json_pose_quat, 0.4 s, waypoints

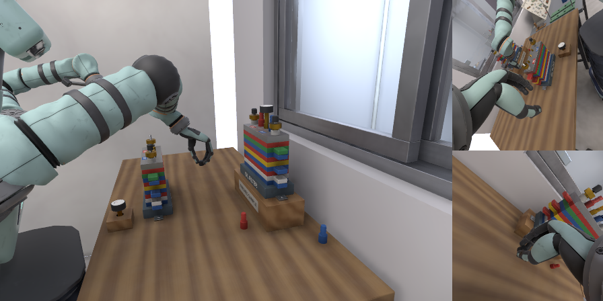R 579 68 911, 1 0 -100, 86 -51 1, 9, tips 13 28 104, 20 48 105, 5 50 106. L 371 340 1042, 0 0 -100, -50 87 0, 34, tips 13 -16 104, 20 -62 105, 5 -63 105. Base. Camera 222 -668 1180, 50 82 -28, 84 -53 -5
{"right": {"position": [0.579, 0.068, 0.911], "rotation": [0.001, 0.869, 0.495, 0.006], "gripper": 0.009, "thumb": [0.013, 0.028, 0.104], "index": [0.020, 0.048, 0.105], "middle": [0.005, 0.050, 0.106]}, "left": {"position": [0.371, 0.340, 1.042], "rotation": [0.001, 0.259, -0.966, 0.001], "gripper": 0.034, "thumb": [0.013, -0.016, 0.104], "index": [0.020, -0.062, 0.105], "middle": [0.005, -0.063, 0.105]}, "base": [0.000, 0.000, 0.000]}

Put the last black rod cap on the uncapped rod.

{"right": {"position": [0.518, 0.120, 0.975], "rotation": [0.001, 0.761, 0.649, 0.003], "gripper": 0.000, "thumb": [0.013, 0.038, 0.101], "index": [0.019, 0.044, 0.104], "middle": [0.005, 0.045, 0.103]}, "left": {"position": [0.371, 0.340, 1.041], "rotation": [0.000, 0.259, -0.966, 0.001], "index": [0.020, -0.063, 0.105]}}
